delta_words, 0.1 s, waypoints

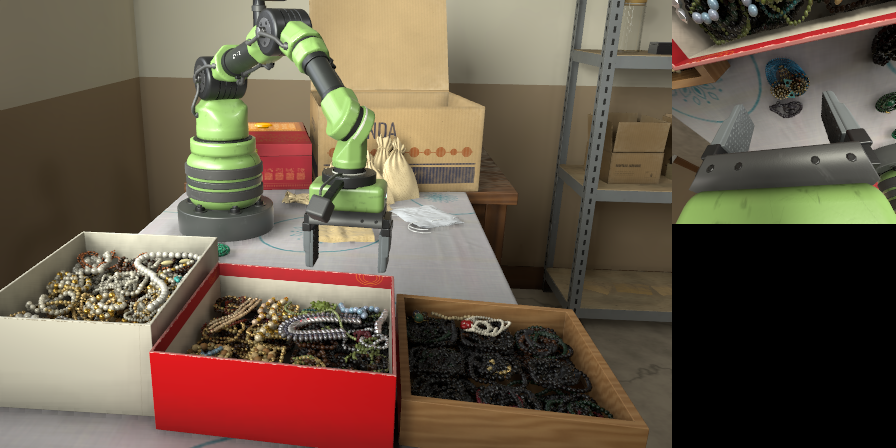R 19 304 794, 0 100 0, -98 0 17, 85. Camera 383, 0 31 95, 100 -1 0

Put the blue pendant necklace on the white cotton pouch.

R left 10 down 35 near 3
